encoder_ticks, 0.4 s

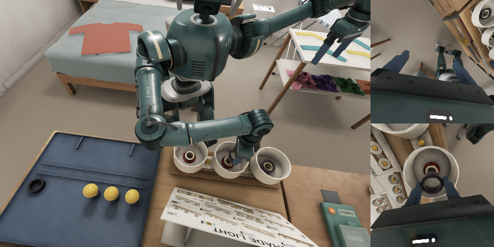R joints 84 23 -81 95 -95 98 -157, 457 -58 143, 1 -1 -100, -74 67 -1, 51. L joints 149 63 -112 102 -57 115 -139, 351 332 401, 0 0 -100, 0 -100 0, 110. Torso joints 436. Base. Camera 609 -397 736, -50 31 -81, 45 89 7
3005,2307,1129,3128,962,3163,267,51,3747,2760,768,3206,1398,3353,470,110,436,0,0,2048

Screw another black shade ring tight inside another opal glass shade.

2966,2328,1104,3153,928,3127,271,41,3747,2760,768,3206,1398,3353,470,110,436,0,0,2048
